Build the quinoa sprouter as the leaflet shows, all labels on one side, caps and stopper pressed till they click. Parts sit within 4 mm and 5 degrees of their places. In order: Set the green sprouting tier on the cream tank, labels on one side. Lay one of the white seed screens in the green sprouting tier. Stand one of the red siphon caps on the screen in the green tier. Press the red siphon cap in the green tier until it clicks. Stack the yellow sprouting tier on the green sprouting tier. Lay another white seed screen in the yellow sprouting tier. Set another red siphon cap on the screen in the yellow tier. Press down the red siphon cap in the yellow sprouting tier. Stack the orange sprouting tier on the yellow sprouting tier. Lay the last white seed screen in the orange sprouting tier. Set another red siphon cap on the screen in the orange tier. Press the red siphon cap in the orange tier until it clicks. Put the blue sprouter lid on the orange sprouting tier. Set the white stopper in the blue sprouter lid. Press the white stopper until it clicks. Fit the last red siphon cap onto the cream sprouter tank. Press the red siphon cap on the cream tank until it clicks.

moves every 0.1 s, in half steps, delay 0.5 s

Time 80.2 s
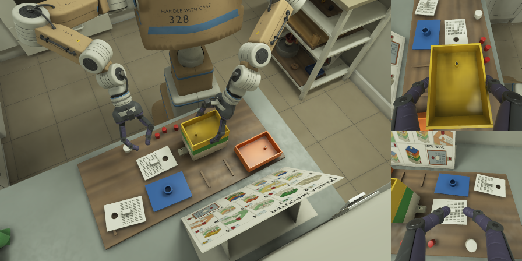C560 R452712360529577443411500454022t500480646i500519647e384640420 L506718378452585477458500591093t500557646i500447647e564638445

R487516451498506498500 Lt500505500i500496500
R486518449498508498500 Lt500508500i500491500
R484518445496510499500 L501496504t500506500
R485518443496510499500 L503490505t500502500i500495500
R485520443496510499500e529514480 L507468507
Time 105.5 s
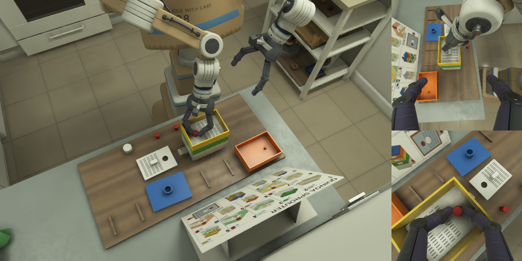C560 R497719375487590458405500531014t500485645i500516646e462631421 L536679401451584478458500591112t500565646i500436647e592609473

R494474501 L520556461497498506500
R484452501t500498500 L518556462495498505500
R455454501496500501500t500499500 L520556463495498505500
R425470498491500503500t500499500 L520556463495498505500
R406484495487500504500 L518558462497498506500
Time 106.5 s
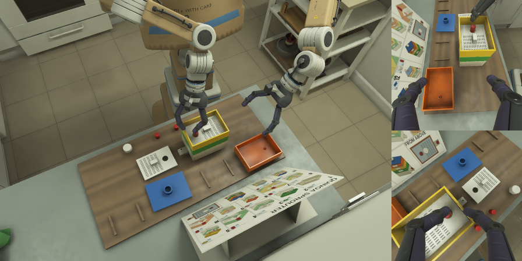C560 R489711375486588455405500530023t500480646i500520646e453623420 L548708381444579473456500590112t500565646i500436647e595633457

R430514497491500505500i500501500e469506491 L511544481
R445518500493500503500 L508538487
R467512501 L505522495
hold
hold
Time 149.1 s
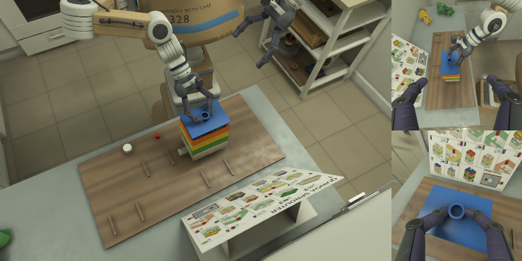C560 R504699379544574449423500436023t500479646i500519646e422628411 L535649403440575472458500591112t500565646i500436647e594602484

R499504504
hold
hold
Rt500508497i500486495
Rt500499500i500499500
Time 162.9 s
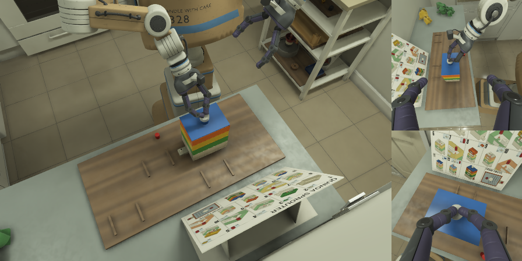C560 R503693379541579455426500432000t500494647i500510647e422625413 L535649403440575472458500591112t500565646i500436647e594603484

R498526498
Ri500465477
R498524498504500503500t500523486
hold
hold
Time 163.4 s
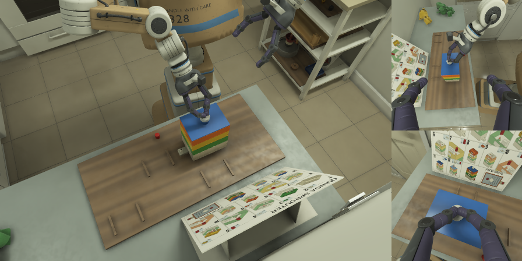C560 R504694379542578454426500432000t500496645i500507646e423626412 L535649404440575472458500591112t500565646i500436647e594603484

R498524500
R496514501502500502500t500519489i500469481
R495496503502500500500t500502496i500488492
R495490503500500500500t500482501i500513500
Rt500479501i500522501
R497502506t500479502
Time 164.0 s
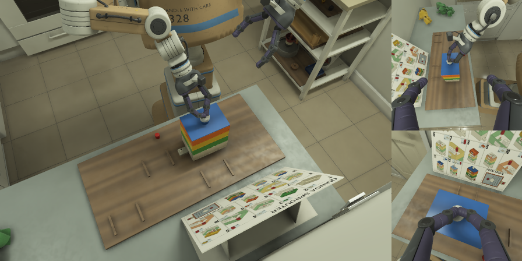C560 R504695379543578455426501432000t500497645i500507646e422627412 L535649404440575472458500591112t500565646i500436647e593603483

R499520506502502502500e509506495
R499526504e513508494
R500520502t500498500
R498510502
hold
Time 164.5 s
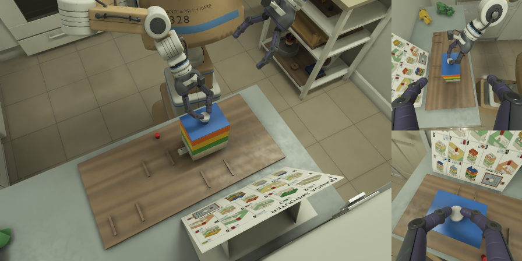C560 R504694379543578455426501432023t500479646i500519646e422626412 L535649403440575472458500591112t500565646i500436647e593603484

hold
hold
hold
Rt500505500i500495500
hold
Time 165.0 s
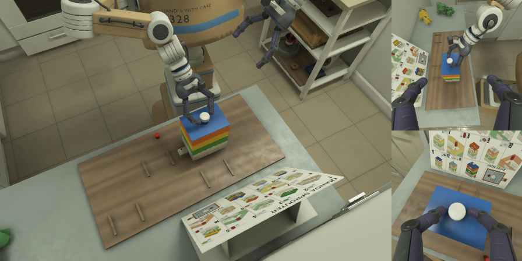C560 R504699379541579455426500433040t500471646i500528647e423628411 L535649403440575472458500591112t500565646i500436647e594602484

Rt500505500i500495500
Rt500505500i500495500
Rt500501500i500498500
Rt500506498i500491497
Rt500512495i500482493
Rt500518493i500474489
R499496504i500476490
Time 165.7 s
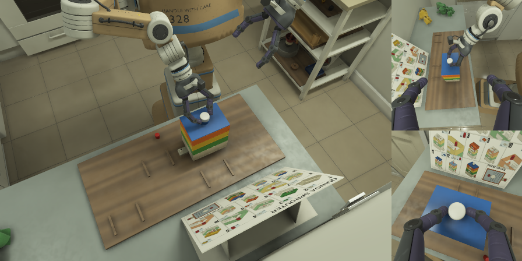C560 R504699379541579455426501433030t500476646i500523647e423628411 L535649403440575472458500591112t500565646i500436647e594602484

R499492504i500476490
hold
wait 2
R500496500
hold
R500500500
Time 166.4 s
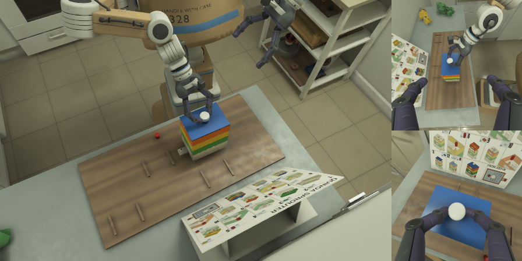C560 R504699379541579455426501433024t500479645i500521646e423627412 L535649403440575472458500591112t500565646i500436647e594602484

R500502502
hold
hold
hold
Rt500508497i500487496
Rt500501500i500499500
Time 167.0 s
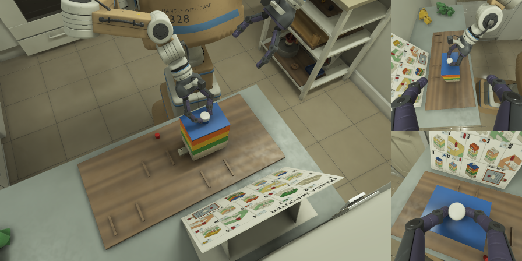C560 R504699379541579455426501433024t500479645i500521646e423627411 L535649403440575472458500591112t500565646i500436647e594602484

Rt500498500i500502500
Rt500496500i500504500
Rt500494500i500506500
Rt500494500
hold
Rt500499500
R498480502
R498448502
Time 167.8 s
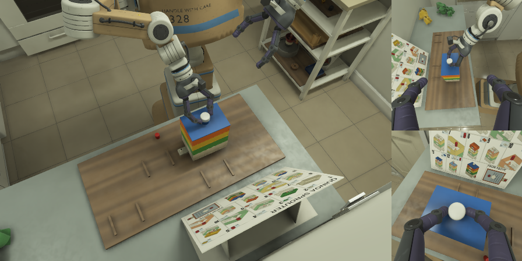C560 R504699379541579455426501433030t500477646i500523646e423628411 L535649403440575472458500591112t500565646i500436647e594602484

R500420502
R499414504
R499434504
R500466502
hold
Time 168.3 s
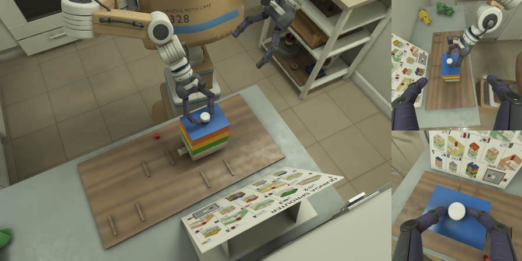C560 R504698379541579455426501433040t500471646i500528646e423627412 L535649403440575472458500591112t500565646i500436647e594602484

hold
hold
hold
R497498504502502498500
R495498503505508495500
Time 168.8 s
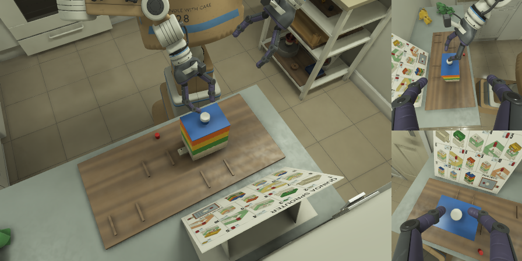C560 R504682379541579455426501433040t500471646i500528646e422619416 L535649404440575472458500591112t500565646i500436647e594602484

R495500503509514491500
R495502503514518488500
R493502503518524487500
R491502503521530483500
R489502504523536479500e488508496
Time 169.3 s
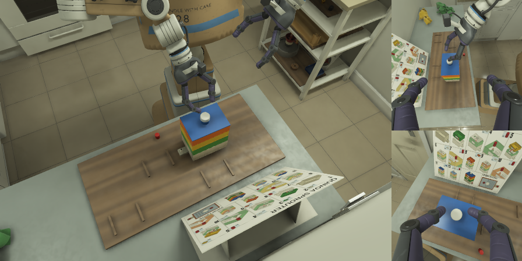C560 R504682379541579455425502434040t500471646i500528646e422619416 L535649403440575472458500591112t500565646i500436647e594602484

R487504506530544476500
R485504506534548475500
R485504504537552471500
R483506503539558470500
R481506505543562470500
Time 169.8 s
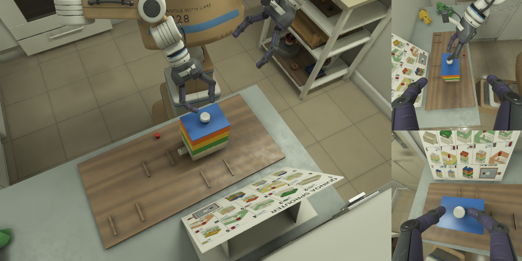C560 R503683379542581459414521453040t500471646i500528646e420621415 L535649403440575472458500591112t500565646i500436647e594602484

R481506505547568469500
R479508505551572470500
R477508505554576468500e476520496
R475506504554578468500
R473506504558582469500
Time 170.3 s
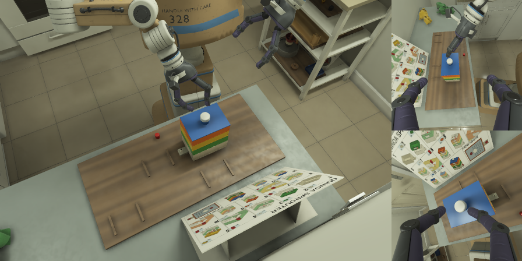C560 R499685380545582465414550507040t500471646i500528646e415625413 L535649403440575472458500591112t500565646i500436647e594602484

R473508506562584469500
R473508506561586471500
R471508506563588473500
R469508505565588476500
R467508505567590476500
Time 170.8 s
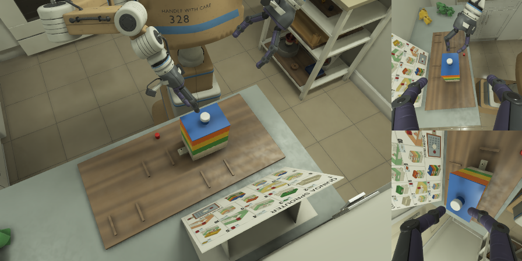C560 R493687381548584473460548578040t500471646i500528646e408631412 L535649403440575472458500591112t500565646i500436647e594602484

R467508505567590476500
R467508505564588480500
R467506505564588482500
R467506505566588482500e474520508
R467506505565586484500e474514510
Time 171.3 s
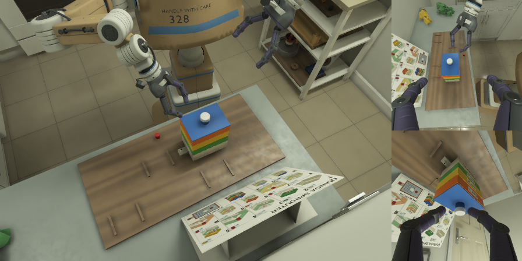C560 R485690382551584482540495592040t500471646i500528646e401639412 L535649403440575472458500591112t500565646i500436647e594602484

R467508505563582486500e474518510
R469506505559578487500
R469506507558576489500
R470504508556572491500
R472504508552566492500
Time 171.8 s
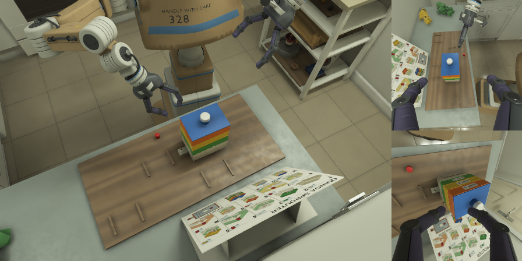C560 R477692383555583489583448520040t500471646i500528646e392646413 L535649403440575472458500591112t500565646i500436647e594602484

R473504506550564494500
R475504506544558493500
R477504506541554494500
R479502507537546496500
R483500505533540497500
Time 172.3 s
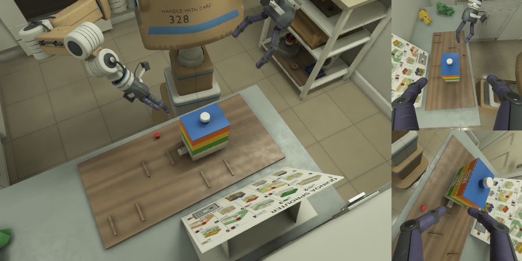C560 R468695384558582494562452438040t500471646i500528646e386650416 L535649403440575472458500591112t500565646i500436647e594602484

R485500506529536496500
R487500506525532498500
R489500506518524499500
R493498505514518498500
R497498504510512500500
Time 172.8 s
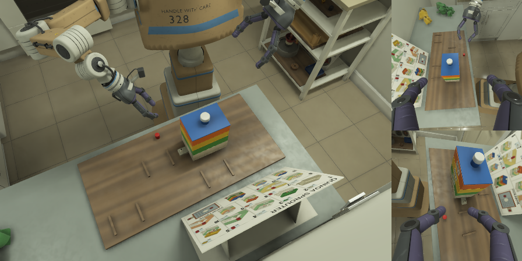C560 R462696384559580496520481404040t500471646i500528646e381654419 L534649403440575472458500591112t500565646i500436647e594602484

hold
hold
hold
R499496504
R499508504t500504500i500496500
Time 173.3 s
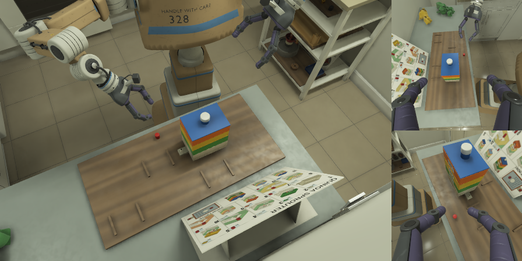C560 R459696385560580497497499400040t500471646i500528646e379655421 L534649403440575472458500591112t500565646i500436647e594602484

R502530502e493504503
R502554502t500504500i500496500e491512505
R501570504t500501500i500497500
R501578504t500507498i500490497
R501584504t500502500i500497500
R501582504t500508498i500489497
R503580505t500497502i500504502
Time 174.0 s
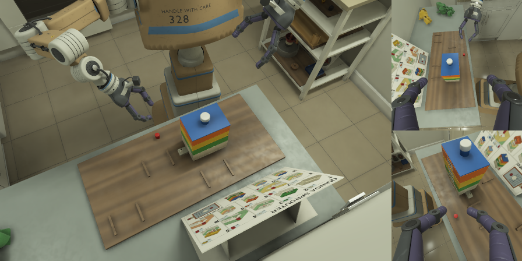C560 R459700385560580498496500400035t500474646i500526646e378656422 L534649403440575472458500591112t500565646i500436647e594603484

R502572502t500497501
R502564502
R502544502
R501522504
hold
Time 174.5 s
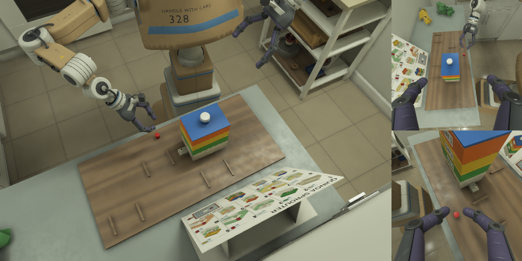C560 R459721385560580498496500400022t500480645i500518645e376664423 L534649403440575472458500591112t500565646i500436647e594602484

hold
hold
hold
hold
R502496502
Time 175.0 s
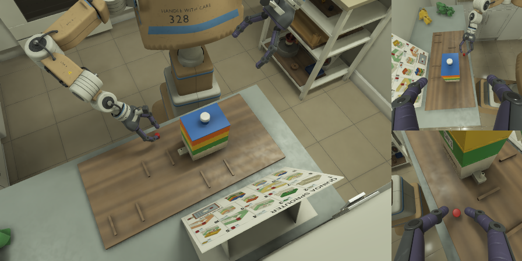C560 R459735385560580498496500400029t500477646i500522647e377670423 L534649403440575472458500591112t500565646i500436647e594602484

R504494503
hold
R502496502
hold
R502500502
R500512502500500498500
R500528502
R500528502
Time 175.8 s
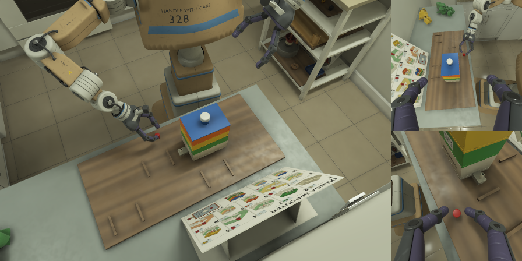C560 R459735385560580497496500400029t500477646i500522647e377670423 L534649403440575472458500591112t500565646i500436647e594602484

R501522504
R501510504
hold
hold
Rt500504500i500495500
Rt500511500
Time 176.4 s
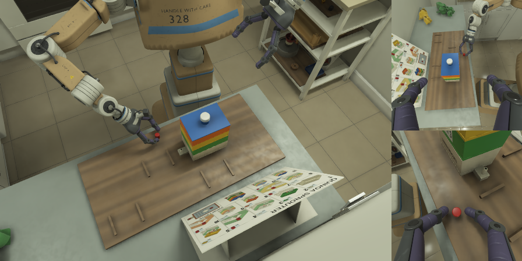C560 R459740385560580498496501400029t500477646i500522647e377672423 L534649403440575472458500591112t500565646i500436647e594602484

Rt500510500i500494500
Rt500505500i500494500
Ri500497500
Rt500505498i500491497
Rt500511495i500484493
Rt500516493i500478490
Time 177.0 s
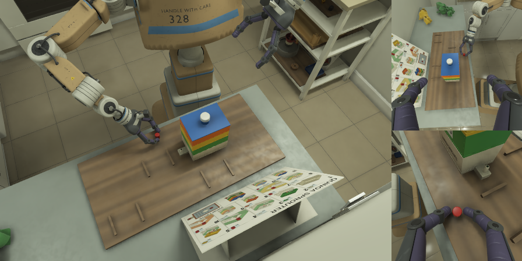C560 R459742385561580498496500400018t500484646i500519647e378673424 L534649403440575472458500591112t500565646i500436647e594602484

R502494502i500479490
R507480497
R515462492i500479490
R534456479
R552460468
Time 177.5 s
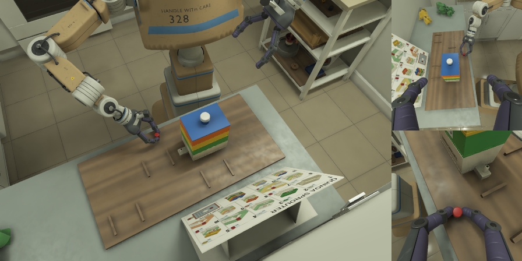C560 R459742385560580498496500400012t500487645i500515646e377673424 L534649403440575472458500591112t500565646i500436647e594602484

R563466459
R568470456
R563476457
R556484464498502502500
R545496473
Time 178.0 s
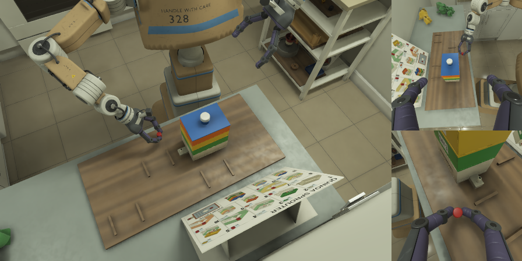C560 R464735382561579498496500400011t500488645i500515646e380671421 L534649403440575472458500591112t500565646i500436647e594602484

R531506481
R516508490
R507502497
hold
hold
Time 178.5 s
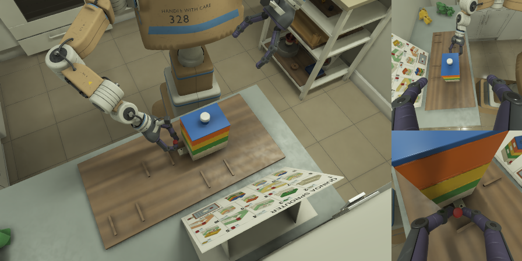C560 R480730371560580498495500400011t500488645i500515646e397669411 L535649403440575472458500591112t500565646i500436647e594602484

R503502505500500502500
R505508505501500504500
R505512505
R501512504
R499514504
R500514502
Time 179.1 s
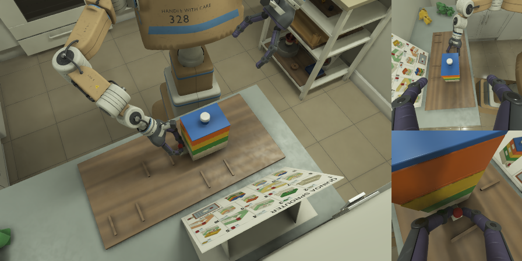C560 R483731368560580497495500400011t500488645i500515646e402670409 L535649403440575472458500591112t500565646i500436647e594602484

R500514502
R501514504
R499510504
hold
hold
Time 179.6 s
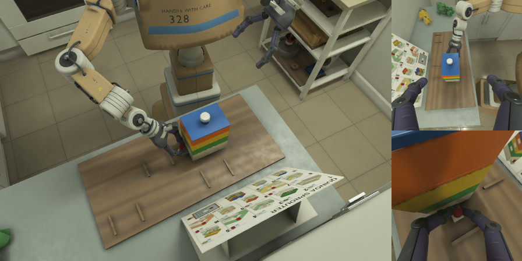C560 R484735369558581498495501400011t500488645i500515646e404671408 L535649403440575472458500591112t500565646i500436647e594602484

R502496502
Rt500511496i500484494
Rt500504498i500494498
Rt500499500i500501500
Rt500497500i500503500
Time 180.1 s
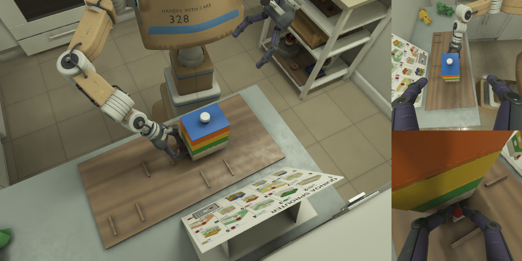C560 R484738369558581498495501400010t500488645i500515646e404673409 L535649403440575472458500591112t500565646i500436647e594602484

Rt500496500i500504500
hold
Rt500497500i500501500
Rt500497500
Ri500501500
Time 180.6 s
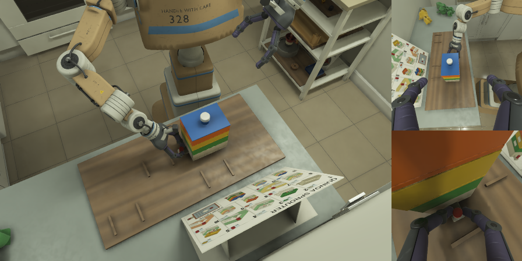C560 R484738369558581498495501400014t500486646i500516646e404673409 L535649403440575472458500591112t500565646i500436647e594602484

R499488504
R500478502
R496472501e498480498
R494472499
R494480499
hold
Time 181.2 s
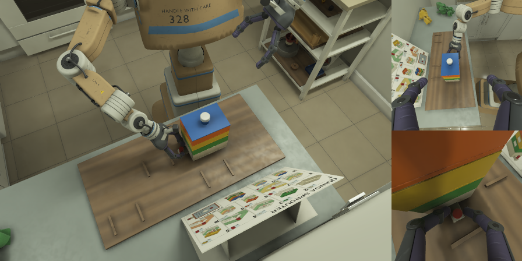C560 R484738369558581498495501400022t500480646i500520646e404673409 L535649403440575472458500591112t500565646i500436647e594602484

hold
hold
hold
hold
R499498504
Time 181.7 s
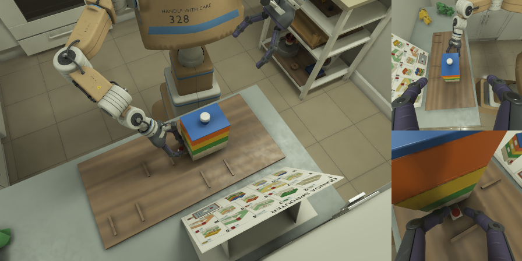C560 R483733368558581497495500400023t500480646i500520646e403669408 L535649403440575472458500591112t500565646i500436647e594602484

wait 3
Rt500504500i500496500
hold
Ri500496500
Rt500504500i500496500
Rt500504500i500496500
Ri500496500
Rt500504500i500496500
Rt500504500i500496500
Ri500496500
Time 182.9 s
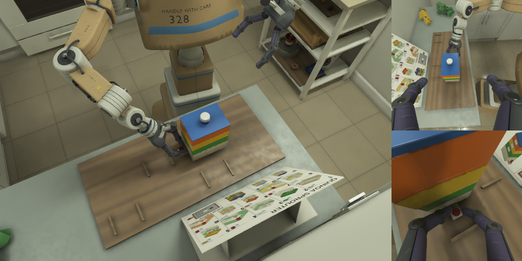C560 R483733368558581498495501400016t500484646i500517646e403669408 L535649403440575472458500591112t500565646i500436647e594602484

Rt500504500i500495500
Rt500504500i500495500
Ri500495500
R502502502t500502499i500495498
R502512502t500511495i500483492
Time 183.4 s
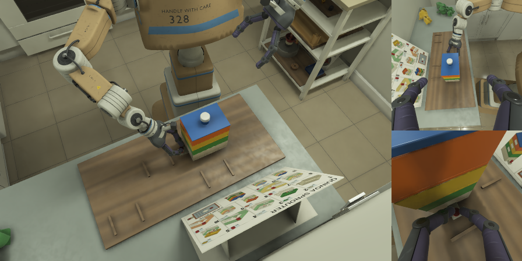C560 R483733368558581498495501400005t500490646i500511646e403669408 L535649403440575472458500591112t500565646i500436647e594602484

R504518503t500506498i500491496
R501520504t500507497i500490495
R502522502t500516492i500477487
R504524501t500524486i500466477
Rt500524486i500466477
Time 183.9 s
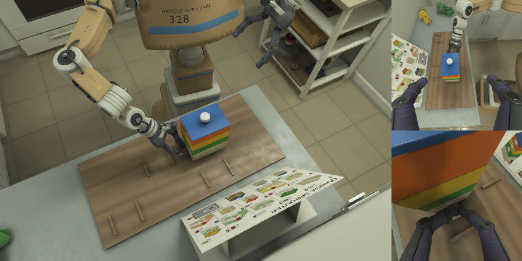C560 R483733368559581498495501400000t500493646i500507647e403669408 L535649403440575472458500591112t500565646i500436647e594602484

hold
hold
hold
R498522502
R496512501500500502500t500520489i500471481
